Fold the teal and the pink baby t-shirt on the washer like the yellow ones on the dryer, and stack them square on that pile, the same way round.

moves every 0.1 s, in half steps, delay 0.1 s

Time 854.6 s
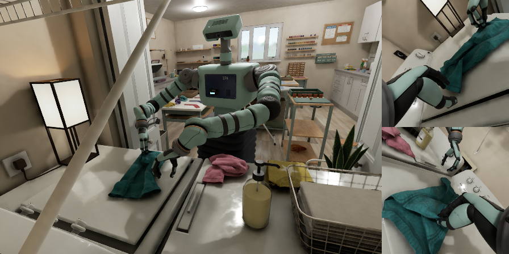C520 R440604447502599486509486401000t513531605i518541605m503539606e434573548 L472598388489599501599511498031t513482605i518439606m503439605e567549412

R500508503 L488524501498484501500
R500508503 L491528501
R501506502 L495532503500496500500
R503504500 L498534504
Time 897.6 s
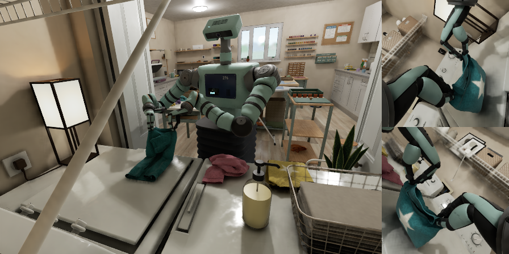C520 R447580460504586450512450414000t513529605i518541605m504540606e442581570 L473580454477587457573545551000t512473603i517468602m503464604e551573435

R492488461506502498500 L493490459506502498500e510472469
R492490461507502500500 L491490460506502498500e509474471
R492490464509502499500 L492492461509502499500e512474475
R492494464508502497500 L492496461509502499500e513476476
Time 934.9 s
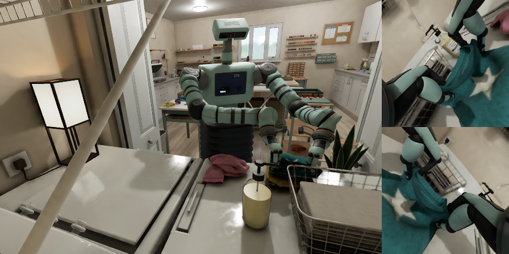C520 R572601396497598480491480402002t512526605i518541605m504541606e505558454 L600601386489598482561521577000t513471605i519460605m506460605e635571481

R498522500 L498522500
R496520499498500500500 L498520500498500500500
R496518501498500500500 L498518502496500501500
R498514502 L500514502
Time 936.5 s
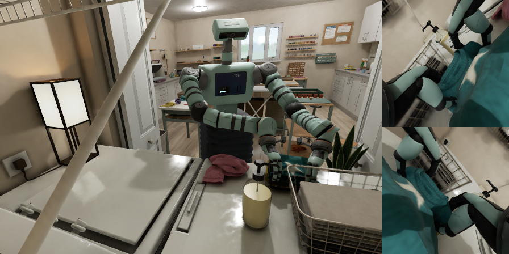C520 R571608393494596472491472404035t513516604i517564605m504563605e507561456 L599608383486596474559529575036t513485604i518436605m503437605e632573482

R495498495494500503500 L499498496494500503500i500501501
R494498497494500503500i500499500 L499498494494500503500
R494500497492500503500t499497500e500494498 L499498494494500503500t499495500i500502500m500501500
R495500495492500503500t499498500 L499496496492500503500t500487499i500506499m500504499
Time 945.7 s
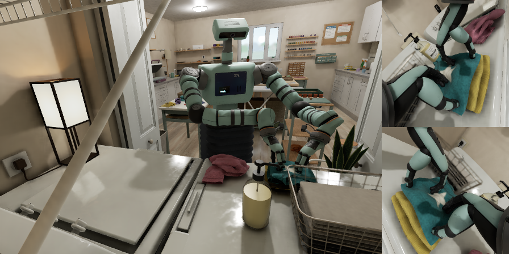C520 R581606410507599493502492400044t513511604i518568605m504567605e505563457 L602607403489599499579509561044t513489605i517432605m503433605e641573486

R498500502 L498502502
R498500502 Lt500500499
R498502502 L498500502i501500500m501499500
L498502502t499501499
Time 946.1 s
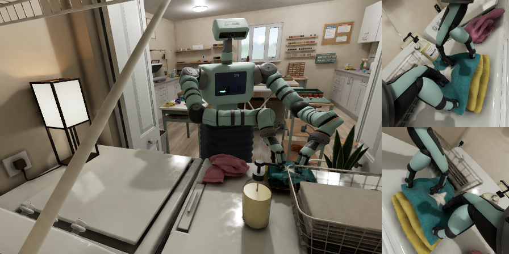C520 R581607410507599493502492400044t513511604i518568605m504567605e505563457 L601607403489599499579509561043t513489605i517433606m503433605e641573486

Rm500501500 L498502502
R500500502 L498502502m500499500
R500502500
L498502502i500499499m499499500
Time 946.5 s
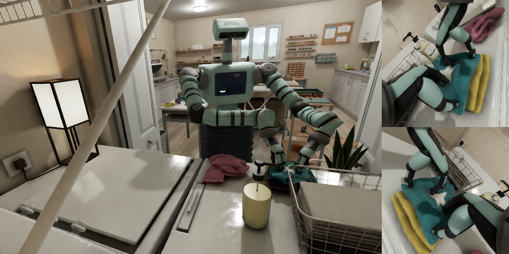C520 R581607410507599493502492400044t513511604i518568605m504568605e505563457 L601608403489599499579509561044t513489604i518433606m504433605e641573486

R498500502
R498500502t499500501 L498502502
Li499499500
R498502502 L498502502
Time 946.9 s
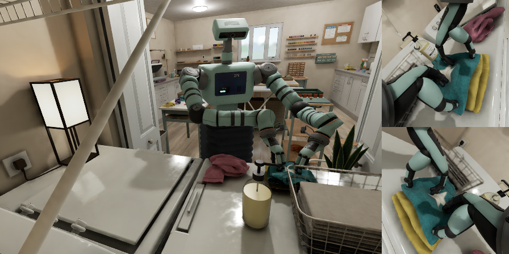C520 R581608410507599493502492400044t513511605i518568605m504568605e505563457 L601609403489599499579509561044t513489604i518432605m503433605e641574486

hold
Lt500500501
R498502500m499500501 L498502502
Li500500501
Rt500499499 Lm500498500
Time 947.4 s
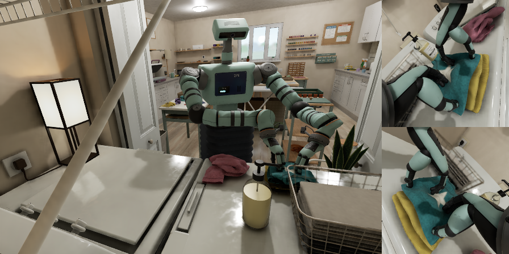C520 R581608410507599493502492400043t512511605i518568605m503568605e505563457 L601609403489599499579509561044t512489605i517432605m503433605e640574486

hold
Rm500501500
Lm500499501
Rt500499500m501501500
Ri501500499 Li501500500
hold
R498498502m500501500 L498500502
R498488502 L498492502t501501499i500500499
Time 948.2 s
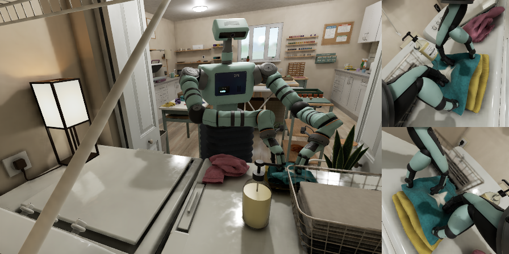C520 R581608410507599493502492400044t513511604i518567605m504568606e505563457 L601609403489599499579509561044t512489605i518432606m503432605e640574486

R498478500i500500501 L498482502
R500470500 L498472502
R500464502i499500501 L498466502t500501500
R497460504m500499500 L497462504
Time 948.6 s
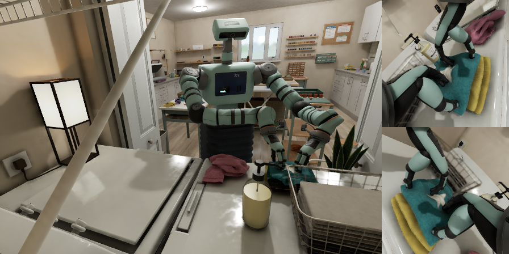C520 R581604409507599493502493400045t513510604i518568605m504568606e505562457 L601605402489599499579509561045t513490604i518433605m503431606e641573486

R497460504t500501501 L497460504t500500501m500501500
R495460503498500502500 L497460504500498500500t500499500
R495462503t500501500 L498462502498494500500
R491462505498502502500 L500462502496492499500
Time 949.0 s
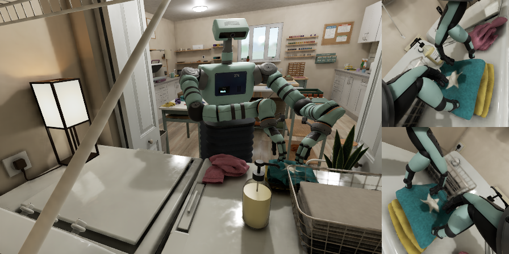C520 R581596410506599492502492400044t513511605i518568606m504568606e504560455 L601597403489599499578509562045t513489604i518433605m503432606e643570485

R485462508497502504500e493484491 L500462502496492499500
R478462511497502504500 L500462502496492499500
R472464512497502504500 L500464500498492500500
R468468512497502504500 L498466500498492500500
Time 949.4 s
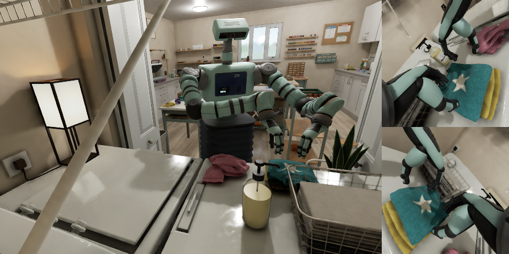C520 R577588411504599490501490401043t513511604i518568606m504567606e502557454 L602589402490599495574511566044t513489604i518433605m503432606e646569485

R466472513497502504500 L500468500496492499500
R466476515497502504500 L500472500496492501500
R466478513498502502500 L500476500496492501500
R468482514498502502500 L500478500498494500500
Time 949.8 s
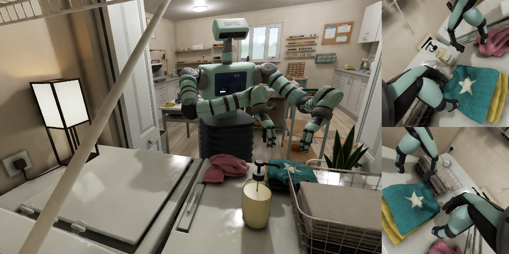C520 R570582413502599488500488401044t513511604i518568606m504567606e497557453 L602583402490599492570513570044t513489604i518433605m503432606e648567485

R468484514 L500482500498496500500
R470488512499500504500 L500484502498496500500
R477492509 L500488502498496500500
R487494506500502502500 L500492502
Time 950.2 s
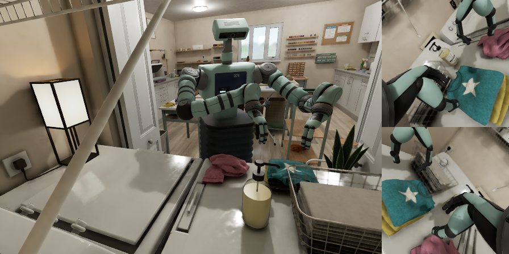C520 R563580416500599486500486401044t513511604i518568606m504567606e491557454 L602580401490599490567514573044t513489604i518433605m503432606e648566484

hold
hold
hold
hold
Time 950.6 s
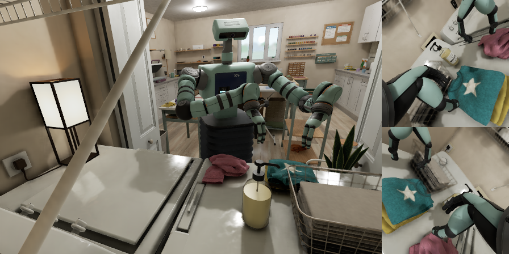C520 R563580416499599486499486401044t513511604i518568606m504567606e490557454 L602580401490599490567514573044t513489604i518433605m503432606e649566485

hold
R490496503498494500500t500501500i500499500m500499500 L490496511t499495500i500505500m500505499
R482496501498490500500t500508499i500495499m500497499 L483496520
R476498501500488500500t500502500i500497500m500497500 L476498527t500499501i500501501m500502500
R472500498500486498500t500506500i500496500m500497500 L472498528500498500500t500494500i500503500m500502500
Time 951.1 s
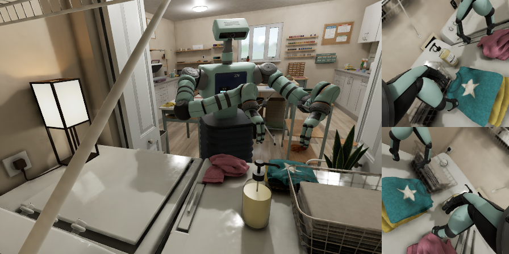C520 R561579416500599486503486401040t513513604i517566605m504566605e487557454 L601580403490599490567514573038t513486604i518436605m503436605e649566485

R468500498500484498500t501513498i500491499m500494499 L469500532t500499500i500501500
R466498499500482500500t500499500i501500500m500499500 L467500534t500493499i500505500m500503500
R464498499500480500500i500503500m500501500 L465500535t500501500i500501500m500501500
R462500497500480500500 L462502537e491516507
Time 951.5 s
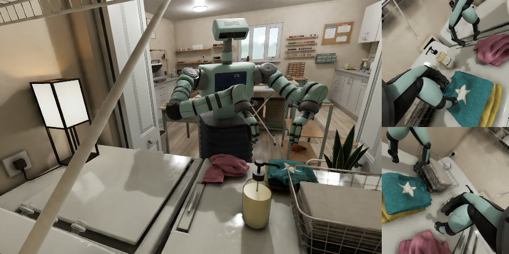C520 R555580415502599486515486402026t513522603i518559605m504561605e478557456 L594580409491599490566514574032t513482604i518438605m503438605e650569487

R460502498500478500500 L460502537500500500500i500498500e487518506
R460502498500478500500 L459504537t500501500i500499500
R458504498500476500500 L457504536
R456504498500474500500 L455504534500500500500
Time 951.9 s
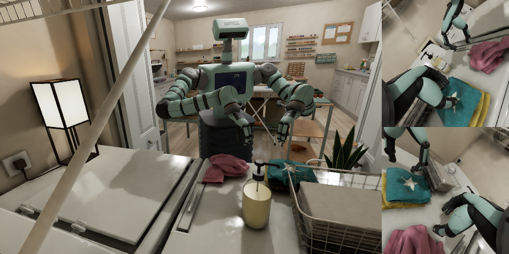C520 R546581414504599486531486406036t513515604i518564605m504564605e466556460 L586582417491599489566514574033t513484604i518438605m503438605e648572489

R456506498500476500500 L453508530
R456506498500476500500 L454508528500498500500
R456508498500474500500 L454508524
R456508498500476500500 L453510520
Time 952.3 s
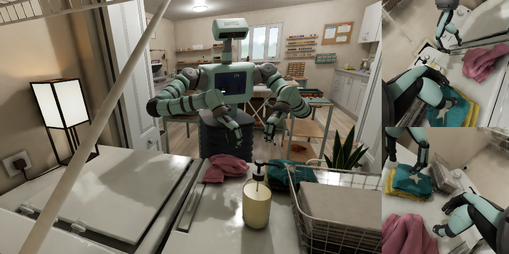C520 R537583413507599487548486414036t513515604i518564605m504564605e454554466 L576583423491599489565514574033t513484604i518438605m503438605e644575489

R456512498500478500500 L453514518500500498500
R458516498502480500500 L453518518
R460520498500480500500 L455520516502500500500
R462522499500480502500 L460524515
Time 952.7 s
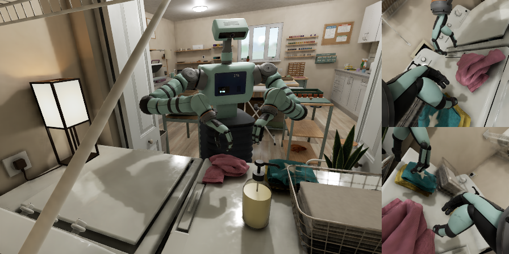C520 R527586413509599489562486423036t513515604i518564605m504564605e445552473 L565587427492599489565513575033t513484604i518438605m503438605e638578488

R464526501500482502500 L462526515500498500500
R467526501500482500500 L464526513e467520507
R470526500500484500500 L466524511
R472526500502486502500 L468524512500500500500
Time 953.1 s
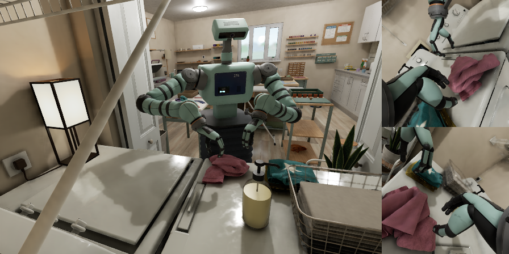C520 R519592412510599490573486433036t513515604i518564605m504564605e440552478 L556593430492599490564512576033t513484604i518438605m503438605e631582489

R476522501502486502500 L472524510
R478520501500488500500 L477522509
R480518501500490500500 L481518507500500500500
R484514502500490502500 L485514506
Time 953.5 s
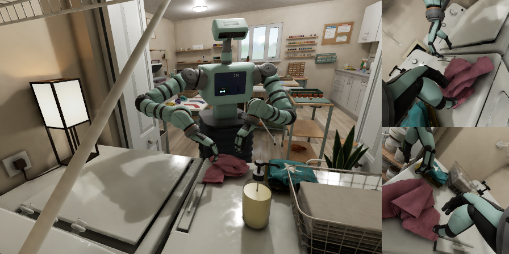C520 R512598412511599492579487441036t513515604i518564605m504564605e438552480 L549599431492599490564512576033t513484604i518438605m503438605e626584490

R492508503 L491508505
L497500504
hold
hold
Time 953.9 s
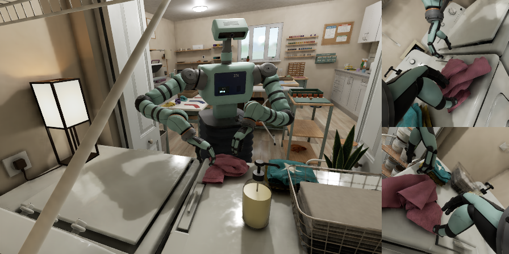C520 R510600412511599493582487444036t513515604i518564605m504564605e438553481 L547602432493599491564512576033t513484604i518438605m503438605e624585491

hold
hold
R504496503 L504498503
R506496503 L506498503
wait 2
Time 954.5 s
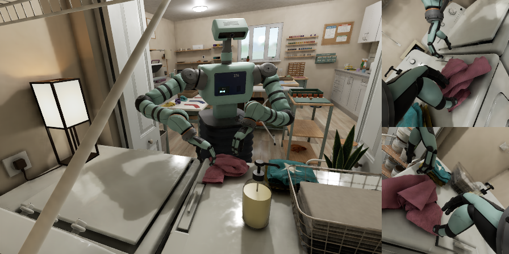C520 R510600412510599493582487444036t513515604i518564605m504564605e438553481 L547602432493599491564512576033t513484604i518438605m503438605e625585491

hold
R502498502 L508498499t500499500i500501500m500501500
L516498498t501493499i500504499m500502499
R504498503 L521498497t500498500i500502500m500502500
R503500505 L523498495498500502500t500495500i500502500
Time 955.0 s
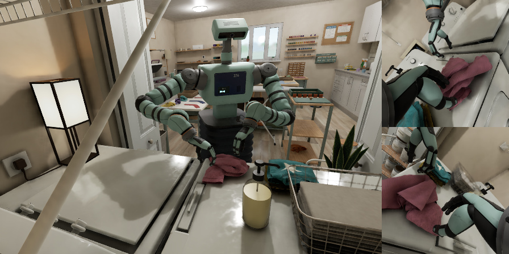C520 R511600412510599493582487444036t513515604i518564605m504564605e438553481 L549602432493599491564512576030t513482604i518439605m504439605e626585491

R503502505 L525500495t501488497i499507499m500504499
R504504503 L525502495498500502500t500499500i500501500m500501500
R502506502 L523504495t500504501
R502508502 L519504497498500502500
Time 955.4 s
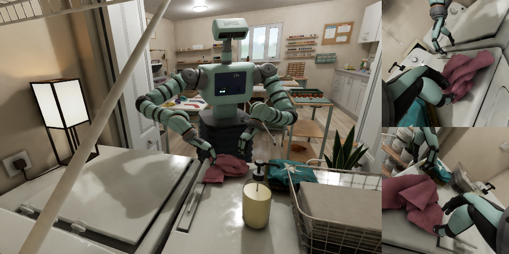C520 R511602412510599493582487444036t513515604i518564605m504564605e438554481 L554603430492599489564514575018t513473603i517444604m504442604e630585492

R504508503 L510506497
R503510505 L506510497500500502500
R501516504 L502518498500500502500
R502522502 L500524500
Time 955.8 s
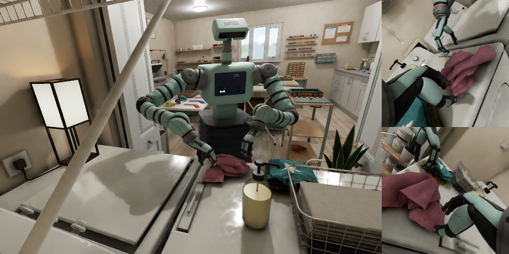C520 R511604412510599493582487444036t513515604i518564605m504564605e439555481 L556605429490599489564515575026t513480605i518442605m504441605e632586494

R502522502 L498524500
R502520502 L498522498
R502516502 L498518498
R502510502 L496510497
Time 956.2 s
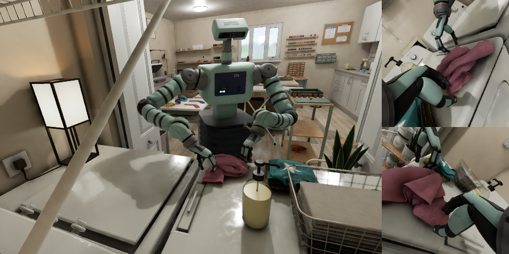C520 R511610412510599493582487444036t513515604i518564605m504564605e440558481 L556610428490599489564515575026t513480605i518442605m504441605e631587495

R502508502 L495506495
R502506502 L495504495
R502502502 L495502495
R502500502 L497498495
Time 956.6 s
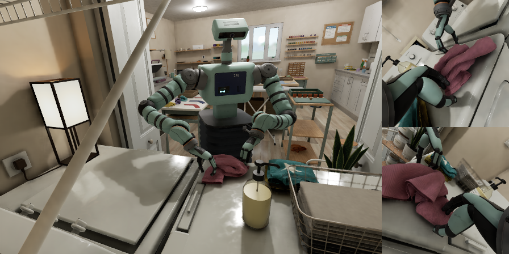C520 R511612412510599493582487444036t513515604i518564605m504564605e440560482 L554613426490599489564515575026t513480605i518442605m504441605e629587495

L498496498
hold
hold
L502498502
R502498502 L502500502
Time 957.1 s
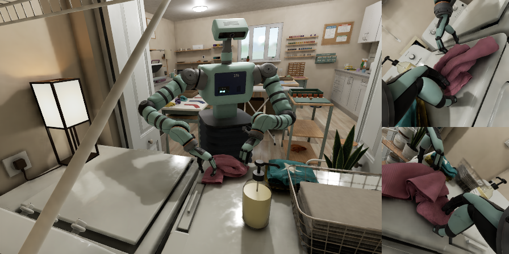C520 R511613412510599493582487444036t513515604i518564605m504564605e441560482 L553613426490599488564515575026t513480605i518442605m504441605e629587494

R502500502 L502502502
R502500502 L502502502
R502500502 L500502502
R502500502 L500502502
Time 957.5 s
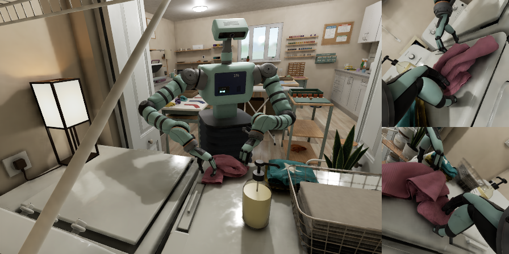C520 R511613412510599493582487444036t513515604i518564605m504564605e441560482 L553614426490599488564515575026t513480605i518442605m504441605e629587494

L502502500
R502500502 L502502500
L502504502
R502500502
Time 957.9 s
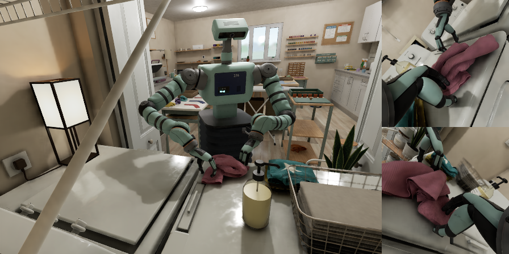C520 R511614412511599493582487444036t513515604i518564605m504564605e441561482 L553615425490599488564515575026t513480605i518442605m504441605e628587495

R502502500
Lt499501500
hold
R502500500i501500500
